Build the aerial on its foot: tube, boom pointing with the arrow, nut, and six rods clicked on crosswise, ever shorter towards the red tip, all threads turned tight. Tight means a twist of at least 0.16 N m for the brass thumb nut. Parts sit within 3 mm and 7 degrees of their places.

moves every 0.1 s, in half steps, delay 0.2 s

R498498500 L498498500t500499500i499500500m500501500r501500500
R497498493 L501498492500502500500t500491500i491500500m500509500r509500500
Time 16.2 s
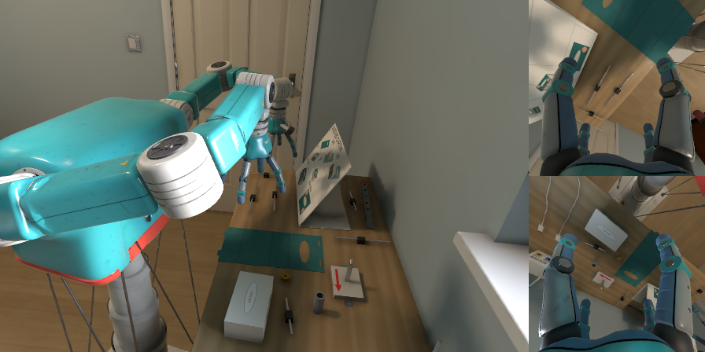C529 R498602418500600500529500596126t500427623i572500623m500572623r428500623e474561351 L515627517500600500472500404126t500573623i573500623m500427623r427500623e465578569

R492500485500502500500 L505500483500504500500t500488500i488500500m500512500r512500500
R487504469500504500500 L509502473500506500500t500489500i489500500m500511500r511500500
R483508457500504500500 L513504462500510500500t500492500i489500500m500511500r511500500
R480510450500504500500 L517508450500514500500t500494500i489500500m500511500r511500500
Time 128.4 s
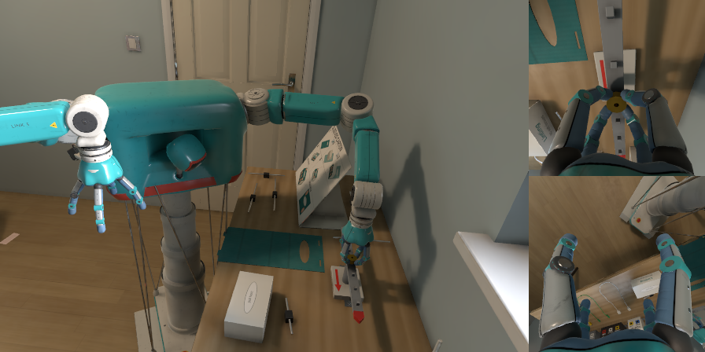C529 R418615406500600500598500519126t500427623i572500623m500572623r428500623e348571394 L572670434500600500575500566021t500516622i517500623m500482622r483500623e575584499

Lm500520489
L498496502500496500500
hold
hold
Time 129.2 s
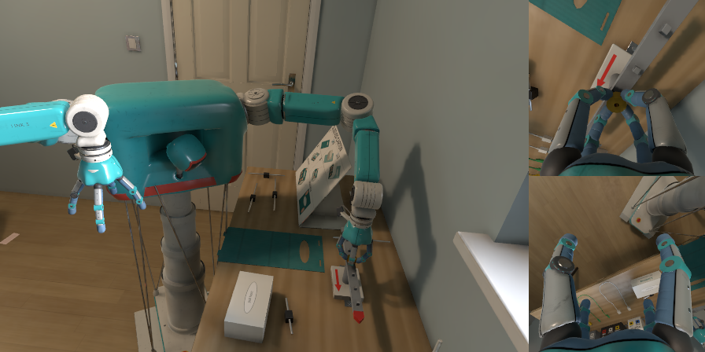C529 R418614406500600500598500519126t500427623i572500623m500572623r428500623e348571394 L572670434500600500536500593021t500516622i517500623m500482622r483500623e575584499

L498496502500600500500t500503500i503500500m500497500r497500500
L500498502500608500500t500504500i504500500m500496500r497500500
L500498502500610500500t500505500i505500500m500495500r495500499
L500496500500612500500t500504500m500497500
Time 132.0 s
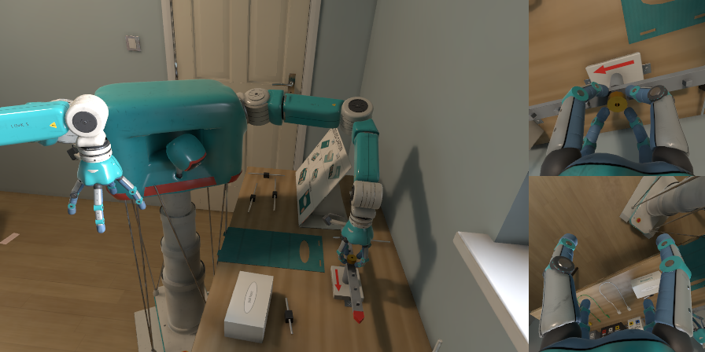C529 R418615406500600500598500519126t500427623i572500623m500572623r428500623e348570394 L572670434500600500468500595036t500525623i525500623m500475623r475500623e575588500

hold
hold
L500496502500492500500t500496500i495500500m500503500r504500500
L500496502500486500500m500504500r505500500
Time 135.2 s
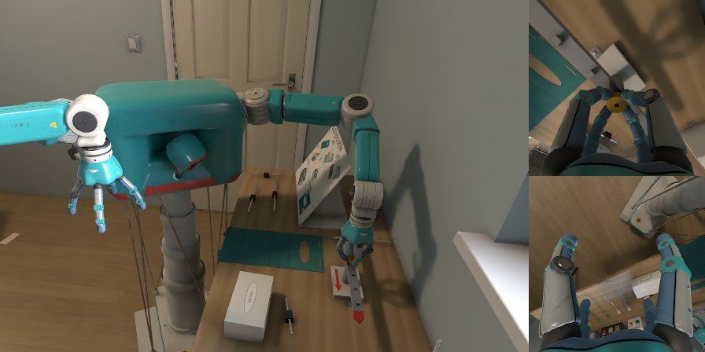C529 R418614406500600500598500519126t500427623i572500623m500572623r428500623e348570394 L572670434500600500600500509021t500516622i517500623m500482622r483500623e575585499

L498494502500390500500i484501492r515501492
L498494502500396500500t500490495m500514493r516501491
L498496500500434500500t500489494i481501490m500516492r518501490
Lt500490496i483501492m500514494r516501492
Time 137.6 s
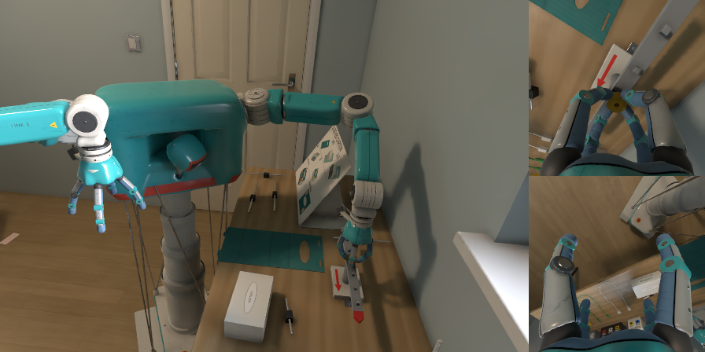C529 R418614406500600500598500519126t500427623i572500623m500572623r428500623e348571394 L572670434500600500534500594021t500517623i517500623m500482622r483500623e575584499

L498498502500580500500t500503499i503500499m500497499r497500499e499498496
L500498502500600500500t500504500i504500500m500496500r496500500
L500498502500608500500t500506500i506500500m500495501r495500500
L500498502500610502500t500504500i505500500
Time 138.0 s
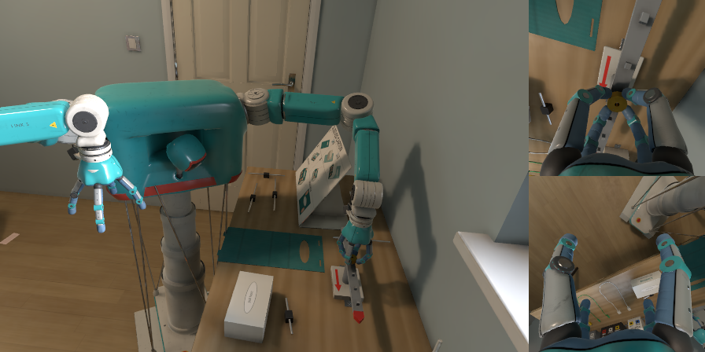C529 R418614406500600500598500519126t500427623i572500623m500572623r428500623e348570394 L572670434500600500565500576026t500519623i519500624m500480622r480500623e574584498

L500498502500610502500t500502500
L500496502500610500500
L500496502500612500500
L500498500498612500500e500500500
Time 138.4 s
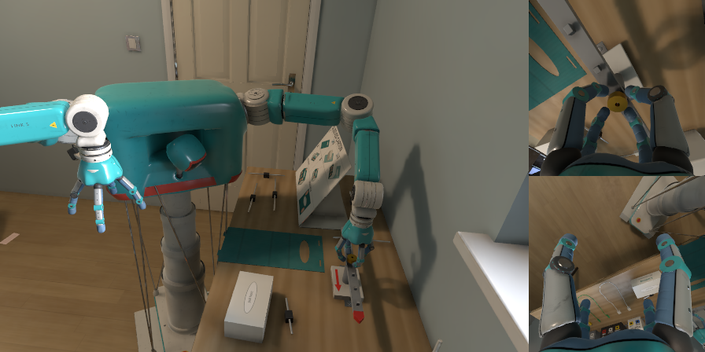C529 R418614406500600500598500519126t500427623i572500623m500572623r428500623e348571394 L572670434499600500600501504036t500524623i524500624m500476623r476500623e575585499

L500498502498610502500
L498498502500610502500
L500498502500610500500
L500498500500612500500
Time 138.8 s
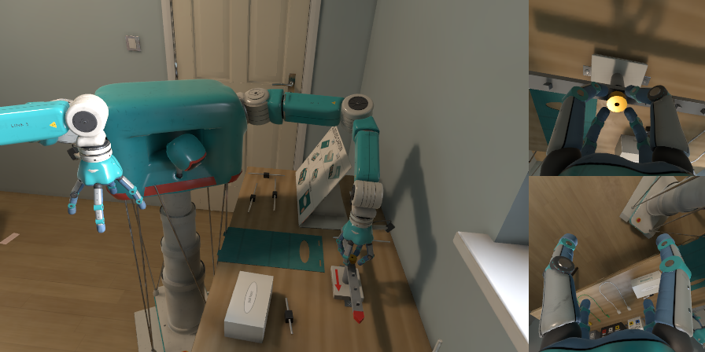C529 R418614406500600500598500519126t500427623i572500623m500572623r428500623e348570394 L572669434500600500569500428036t500524623i525500623m500475623r475500623e575585499

L500496502500612500500e500498502
L500498502500612500500
L500498502500610502500
L498498502500610502500
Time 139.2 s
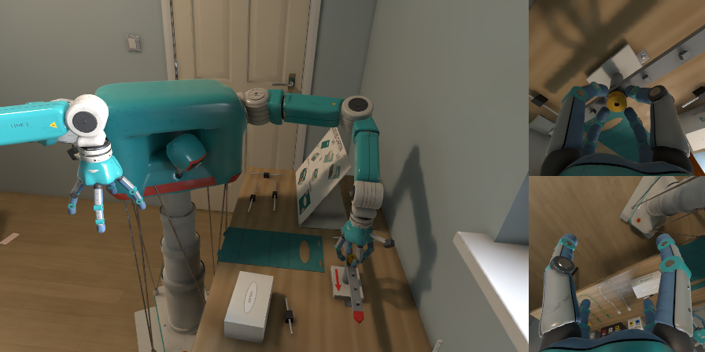C529 R418614406500600500598500519126t500427623i572500623m500572623r428500623e348570394 L572670434500600500492500400036t500524623i525500623m500475623r475500623e575586499

L500498502498610502500
L500496500498612500500
L500496500500612500500e501498496
L498498502500610500500
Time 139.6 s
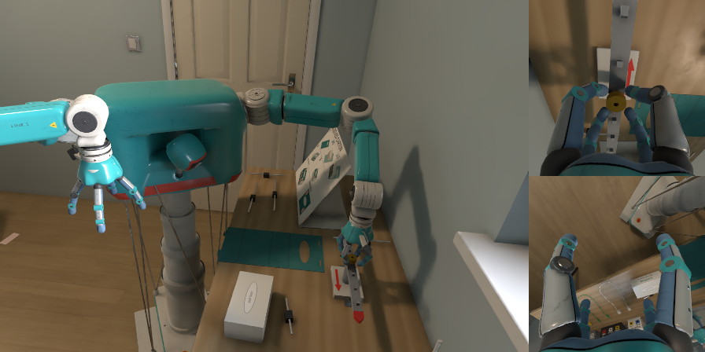C529 R418615406500600500598500519126t500427623i572500623m500572623r428500623e348570394 L572670434500600500421500439036t500524623i525500623m500475623r475500623e575587500

L500498502500610502500
L500498502500610502500
L500498500500612500500
L498496500500612500500
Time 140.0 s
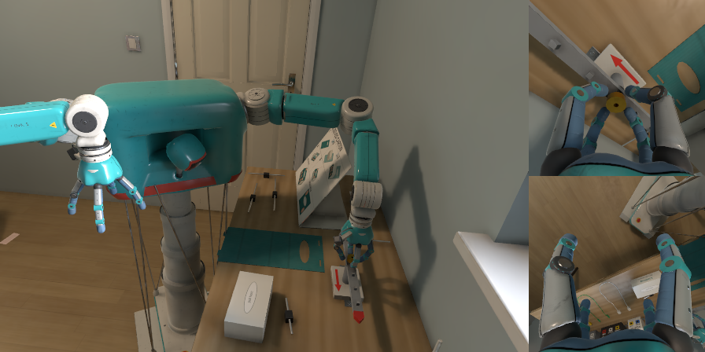C529 R418615406500600500598500519126t500427623i572500623m500572623r428500623e348570394 L572670434500600500402500518036t500524623i525500623m500475623r475500623e575587500

L500496502500612502500e500496498
L500498502500610502500
L500498502498602500500
L500498502500564500500
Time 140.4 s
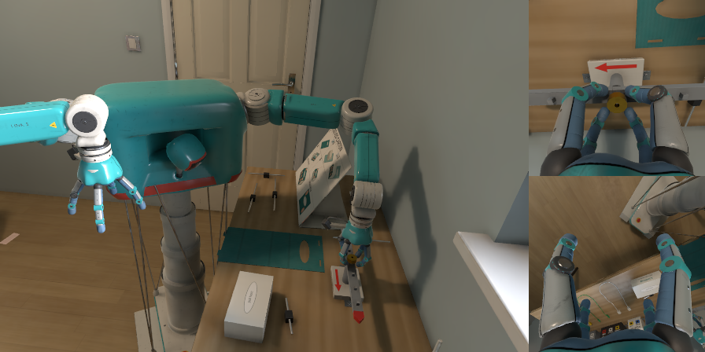C529 R418615406500600500598500519126t500427623i572500623m500572623r428500623e348570394 L572670434500600500449500586036t500524623i525500623m500475623r475500623e575588500

L500496502500522500500
L498496500500504500500
hold
L500498502t500496500i495500500m500505500r505500500
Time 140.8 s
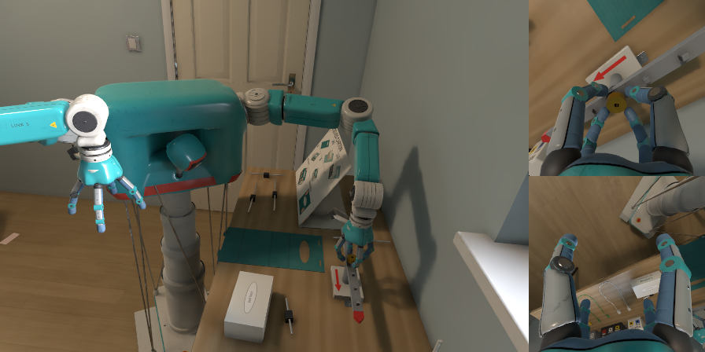C529 R418614406500600500598500519126t500427623i572500623m500572623r428500623e348570394 L572670434500600500496500600036t500524623i525500623m500475623r475500623e575588500

L500498502500494500500i494500500
L500498502500486500500t500496501i494500500m500506500r505500500
L500498502500484500500t500496501i494500500m500506500r506500500
L500498502500480500500t500495500i494500500m500506500r506500500
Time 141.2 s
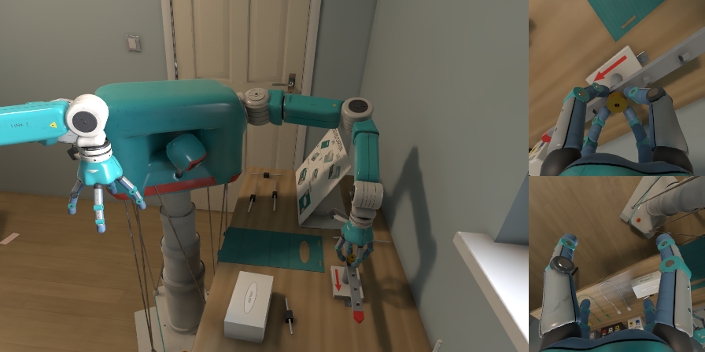C529 R418614406500600500598500519126t500427623i572500623m500572623r428500623e348570394 L572670434500600500494500600030t500522623i522500624m500478623r478500623e575588500

L500496502500458500500t500494500i494500500m500501500r503500500
L500496502500430500500t500496498i494500497m500506497r505500497
L500498502500410498500t500491495i486500493m500514493r514500493
L500498502500396498500t500489493i483500490m500519490r517500491e501492496
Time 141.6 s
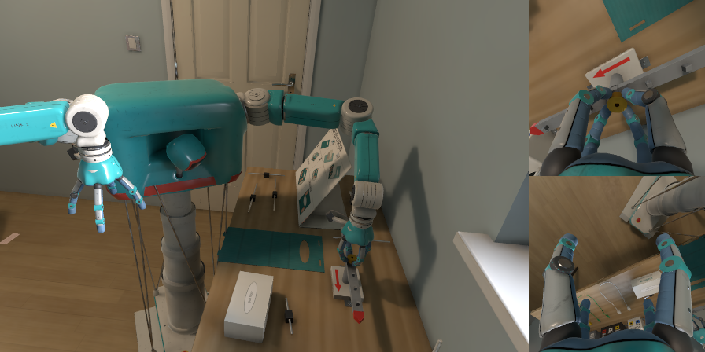C529 R418614406500600500598500519126t500427623i572500623m500572623r428500623e348570394 L572670434500600500474500596024t500518624i518500625m500481624r481500624e575588500

L500496502500390500500t500489494m500517491
L500496502500390500500t500490495
L500496502500390498500t500489494i482500490m500519490r518500491
L500496502500390498500t500489495i483500491m500517491r516500492
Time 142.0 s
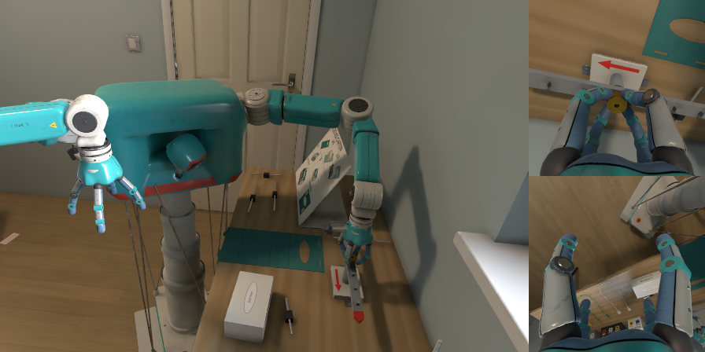C529 R418615406500600500598500519126t500427623i572500623m500572623r428500623e348570394 L572670434500600500415500553021t500517623i517500623m500482623r483500623e575587500

L500494502500388500500t500488494i481500490m500519490r518500491
L500494502500388500500t500489495i483500491m500517491r516500492
L500496502500388498500t500490495i484500491m500516492e500492498
Re500506498 L499496504500390498500
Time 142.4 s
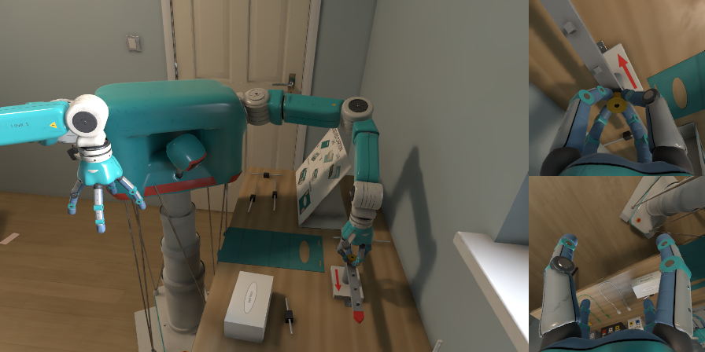C529 R418615406500600500598500519126t500427623i572500623m500572623r428500623e348570394 L572670434500600500404500472021t500517623i517500623m500483623r483500623e575587500

L498496502500390500500t500489495i483499491m500517491
L500496502500388500500t500488494i481499490m500519490r518499490
L500496502500388498500t500486493i479499488m500521488r520499489
L498496502500390498500i478499488m500522488r521499488e497492495
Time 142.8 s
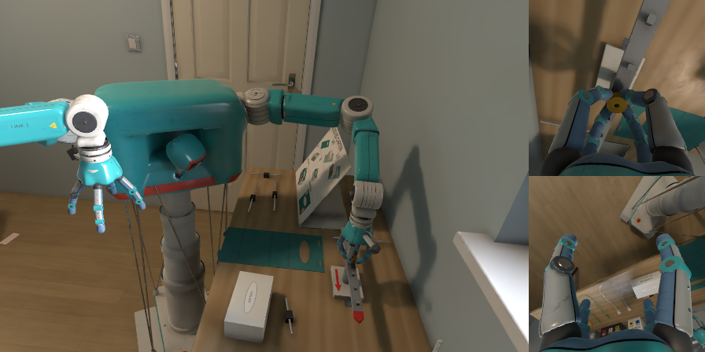C529 R418615406500600500598500519126t500427623i572500623m500572623r428500623e348571394 L572670434500600500457500410021t500517623i517500623m500483623r483500623e575587500

L498496502500390500500i478499488
L500496502500390500500i478499488
L500496502500390500500
L498496502500390498500
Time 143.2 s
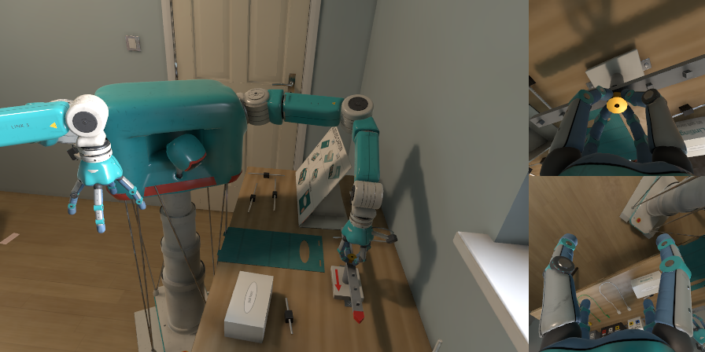C529 R418615406500600500598500519126t500427623i572500623m500572623r428500623e348571394 L572670434500600500539500408021t500517623i517500623m500483623r483500623e575585499

L498498502500388498500
L500498502500390500500e498492498
L500496502500390500500
L498496502500388500500
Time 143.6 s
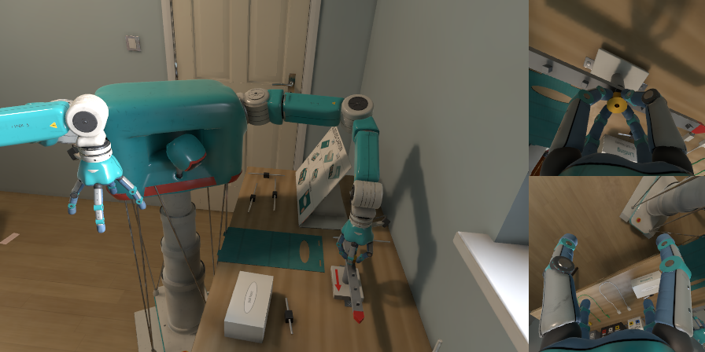C529 R418614406500600500598500519126t500427623i572500623m500572623r428500623e348571394 L572670434500600500595500468021t500517623i517500623m500483623r483500623e575585499

L498496502500388500500
L500496502500390500500
L500496502500390500500
L500496502500396498500e497494491
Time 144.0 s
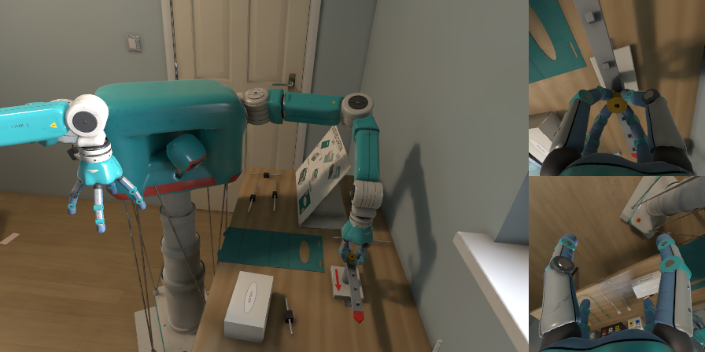C529 R418614406500600500598500519126t500427623i572500623m500572623r428500623e348571394 L572670434500600500587500549021t500517623i516500623m500483623r483500623e575584499

L500496500502436500500
L500496500500478500500
hold
L500496502500500500500
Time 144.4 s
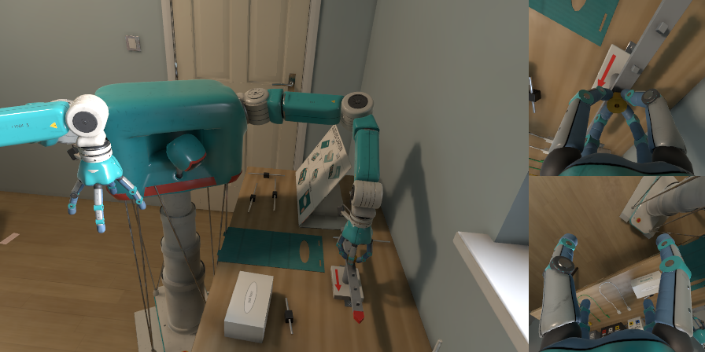C529 R418615406500600500598500519126t500427623i572500623m500572623r428500623e348571394 L572670434500600500536500593021t500517623i516500623m500483623r483500623e574583498

hold
hold
L498494502
L498492502
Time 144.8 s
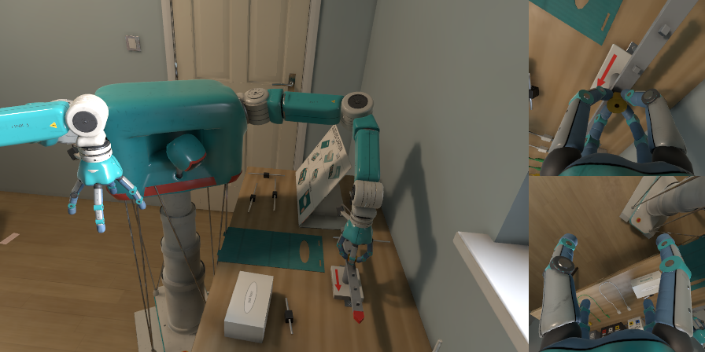C529 R418614406500600500598500519126t500427623i572500623m500572623r428500623e348571394 L572669434500600500534500594021t500517623i516500623m500483623r483500623e574583498

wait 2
Li478499487r521499488
Li478499487r521499488
L500494502i478499487r521499488
L500486502500502500500i478499487r521499488
L500476502500506500500i478499487r521499488
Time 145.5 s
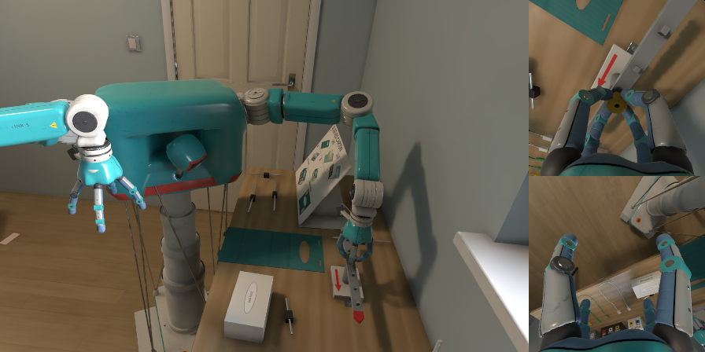C529 R418614406500600500598500519126t500427623i572500623m500572623r428500623e348571394 L572669434500600500534500594021t500517623i516500623m500483623r483500623e574583498

L500470502500516500500i478499487r521499488
L500470502500524500500i478499487r521499488
L498482502500524500500i478499487r521499488
L498496502500520500500i478499487r521499488
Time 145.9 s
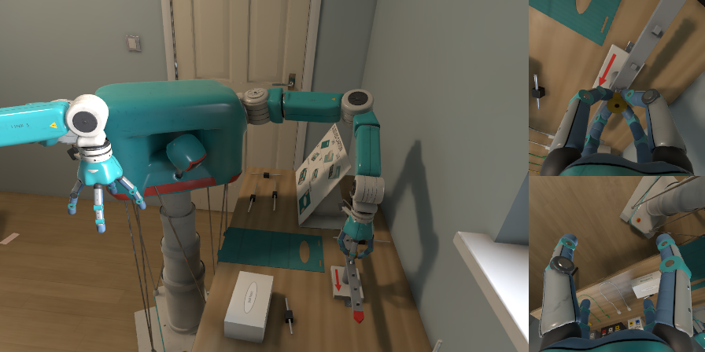C529 R418614406500600500598500519126t500427623i572500623m500572623r428500623e348571394 L572665434500600500540500592021t500517623i516500623m500483623r483500623e575581499

L498506502500512500500i478499487r521499488
L500510500500506500500i478498487r521498488
L500506500i478498487r521498488
Li478498487r521498488
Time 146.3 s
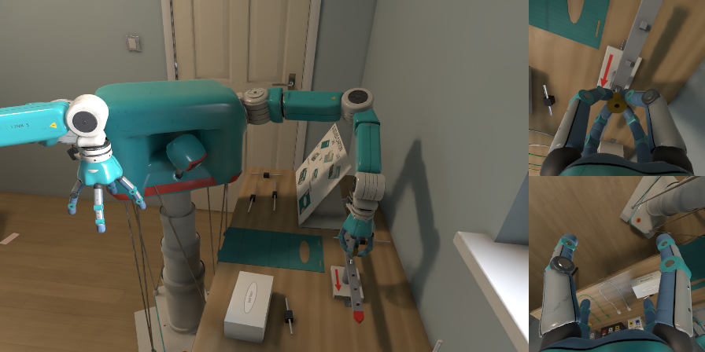C529 R418614406500600500598500519126t500427623i572500623m500572623r428500623e348571394 L572664434500600500553500585021t500517623i516500623m500483623r483500623e575581500

Li478498487r521498488
Li478498487r521498488
Li478498487r521498488
Li478498487r521498488
Li478498487r521498488
Li478498487r521498488
Li478498487r521498488
Li478498487r521498488
Li478498487r521498488
L500500502i478498487r521498488
L500504502i478498487r521498488
L500506502i478498487r521498488
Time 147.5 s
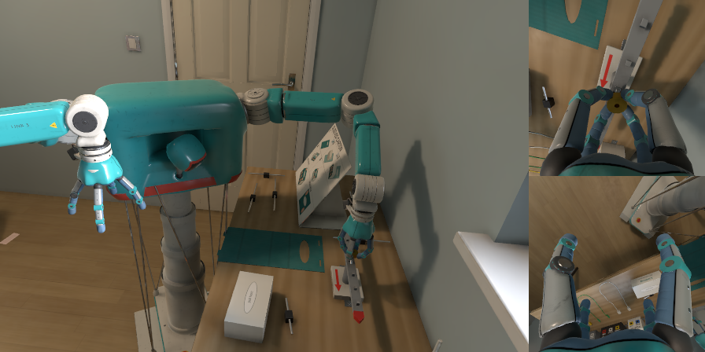C529 R418614406500600500598500519126t500427623i572500623m500572623r428500623e348571394 L572665434500600500554500584021t500517623i516500623m500483623r483500623e575581499

L500506502i478498487r521498488
L500506502i478498487r521498488
L500506502i478498487r521498488
L500506502i478498487r521498488
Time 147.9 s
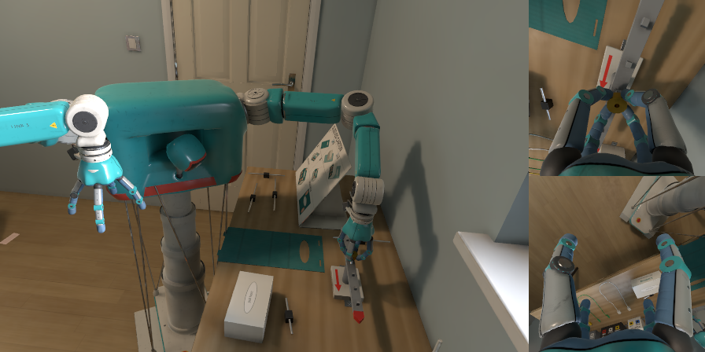C529 R418614406500600500598500519126t500427623i572500623m500572623r428500623e348571394 L572667434500600501554500584021t500517623i516500623m500483623r483500623e575582499

L500506502i478498487r521498488
L500506502i478498487r521498488
L500506502i478498487r521498488
L498506502i478498487r521498488
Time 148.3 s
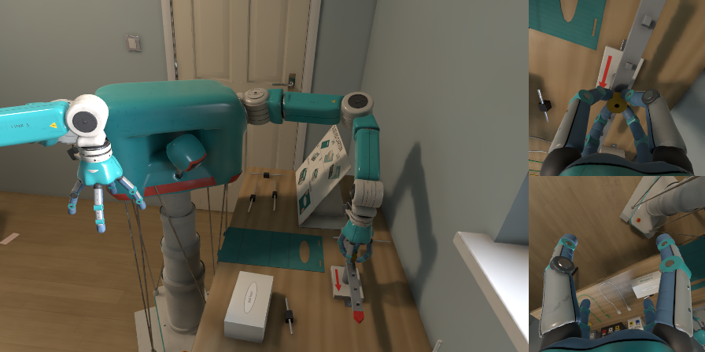C529 R418614406500600500598500519126t500427623i572500623m500572623r428500623e348571394 L572669434500600500554500584021t500517623i516500623m500483623r483500623e575583499

L498504502i478498487r521498488
Li478498487r521498488
Li478498488r521498489
Li479498488r521498489
Li478498488r521498489
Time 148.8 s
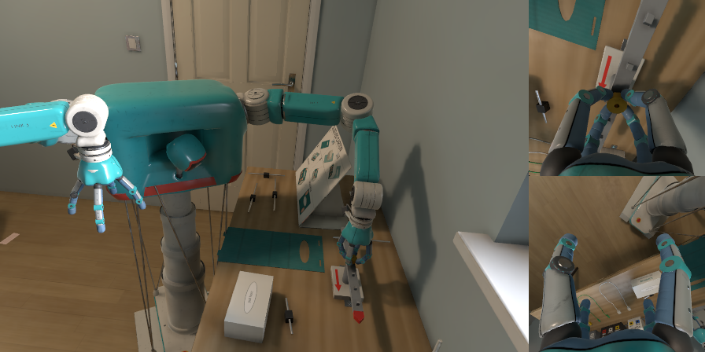C529 R418614406500600500598500519126t500427623i572500623m500572623r428500623e348571394 L572670434500600500554500584021t500517623i516500623m500483623r483500623e574584498

L500500502500504500500i479498488m500520489r520498489
L500500502500524500500t500488493i481498489m500519490r519498490
L500500502500548502500t500488494i482498490m500518491r518498491
L500500502500576502500t500489495i482497491r517497492
L500500502500600500500i483498491m500517492r516497492
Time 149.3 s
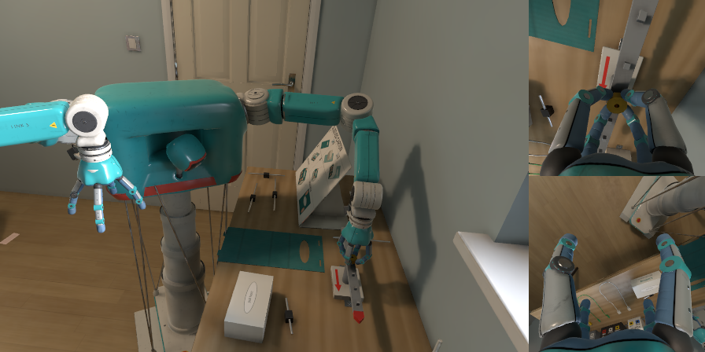C529 R418614406500600500598500519126t500427623i572500623m500572623r428500623e348571394 L572670434500600500564500577021t500517623i517500623m500483623r483500623e574584498

L498500502500610500500t500490495i483498491r516497492e500502500
L498502502500612502500i484498491m500516492r516497492
L498502502500614502500i484498491r516497492
L498500502500612500500i484498492r515497493
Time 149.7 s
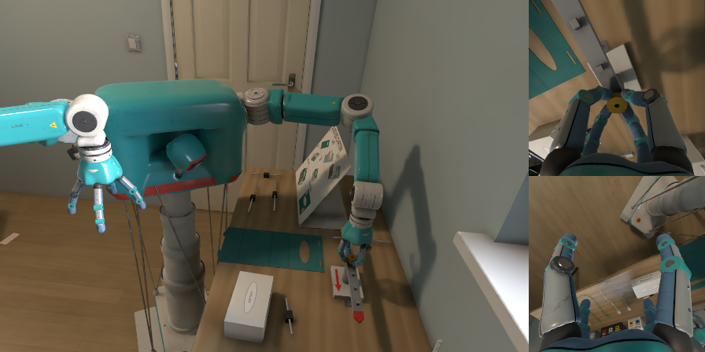C529 R418614406500600500598500519126t500427623i572500623m500572623r428500623e348571394 L572670434500600500599500514021t500517623i517500623m500483623r483500623e575585499

L498500502500612500500i484498492r515497492e500500502
L498502502500612502500i484497492r515497492
L498502502500612502500i484497492r515497492
L497500504500612500500t500490496i484497492r515497493
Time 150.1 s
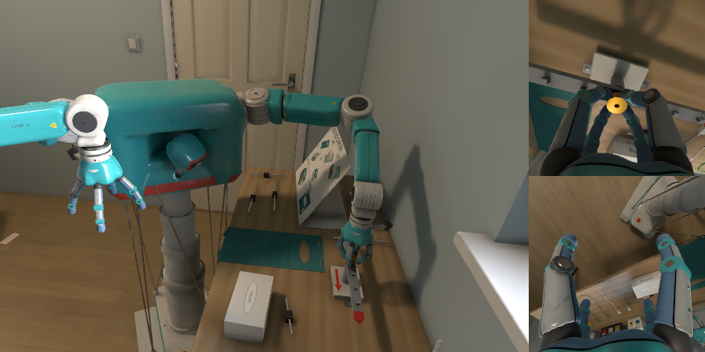C529 R418615406500600500598500519126t500427623i572500623m500572623r428500623e348571394 L572670434500600500576500436021t500517623i517500623m500483623r483500623e575586499

L497500504500612500500i484497492r515497493
L497502504500612502500i484497492r515497493e502502498
L497502504500612502500i484497492r515497493
L497502504500610500500i484497492r515497493
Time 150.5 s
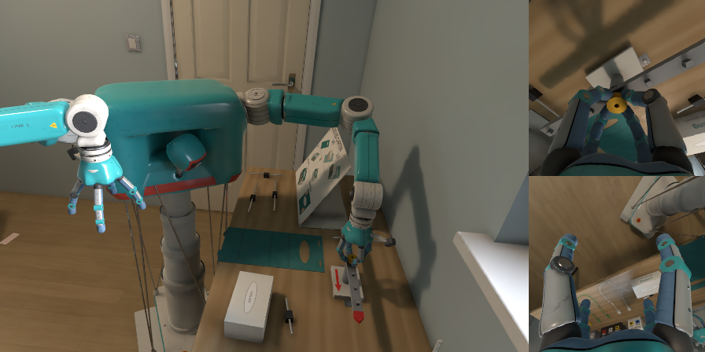C529 R418614406500600500598500519126t500427623i572500623m500572623r428500623e348571394 L572670434500600500502500400021t500517623i517500623m500483623r483500623e575587499

L497502504500612500500i484497492r515497493
L497502504502612500500i484497492r515497493
L497502504502612500500i484497492r515497493
L499502504500612502500i484497492r515497493e500500498
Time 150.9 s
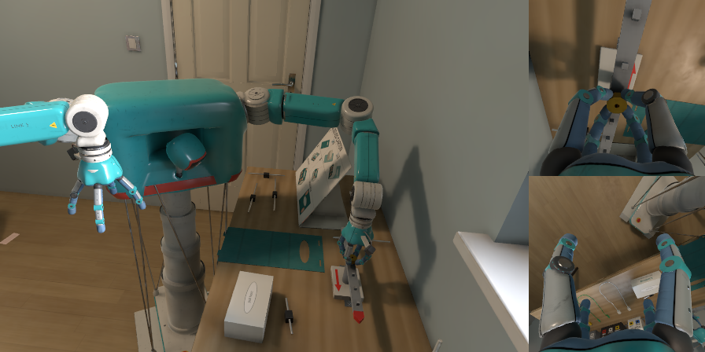C529 R418615406500600500598500519126t500427623i572500623m500572623r428500623e348571394 L572670434500600500428500431021t500517623i517500623m500483623r483500623e575587500

L499502504500612502500i484497492r515497493
L499502504500612500500i484497492r515497493
L499502504500612500500i484497492r515497493
L499502504500614500500i484497492r515497493
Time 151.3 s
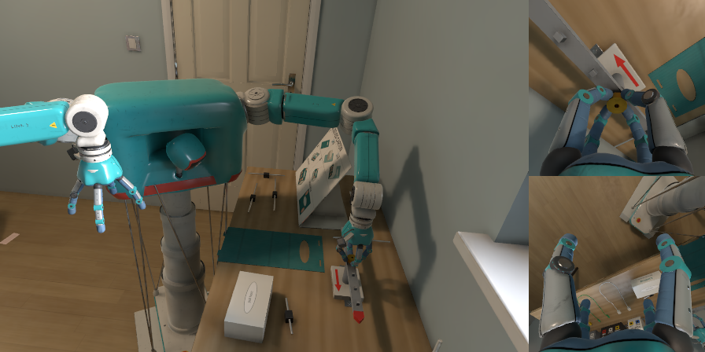C529 R418615406500600500598500519126t500427623i572500623m500572623r428500623e348571394 L572670434500600500400500508021t500517623i517500623m500483623r483500623e575587500

L499502504500612500500i484497492r515497493
L500502502500610500500i484497492r515497493
L500502502502612500500i484497492r515497493e499500496
L500502502502604500500i484497492r515497493
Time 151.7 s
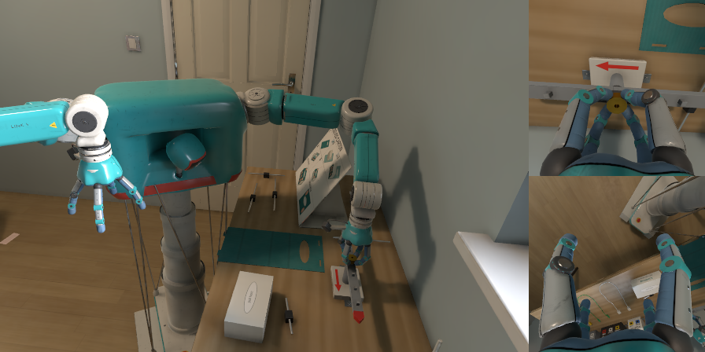C529 R418614406500600500598500519126t500427623i572500623m500572623r428500623e348571394 L572670434500600499440501580021t500517623i517500623m500483623r483500623e575588500

L500502502500564500500i484497492r515497493
L500502502500524500500i484497492r515497493
Li484497492r515497493
Li484497492r515497493
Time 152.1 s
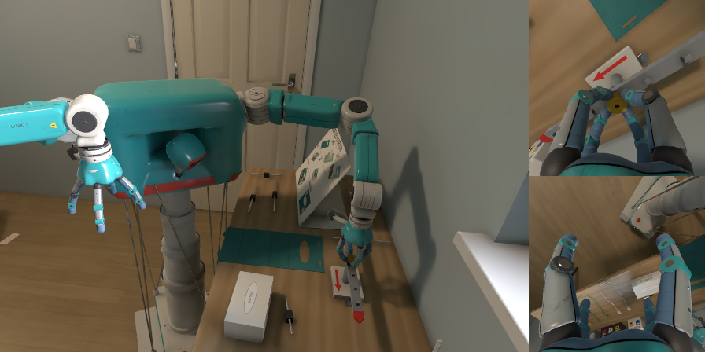C529 R418614406500600500598500519126t500427623i572500623m500572623r428500623e348571394 L572670434500600500495500600021t500517623i517500623m500483623r483500623e575588500

Lt500493497i488498495m500512495r511498496
L500498502500494502500t500497499i496499499m500504499r504499499
L500496502500482500500t500501500i501500500m500499500r499500500
L500496502500446500500t500502500i502500500m500498500r498500500
L500496502500410500500t500503499i503500499m500497499r497500499
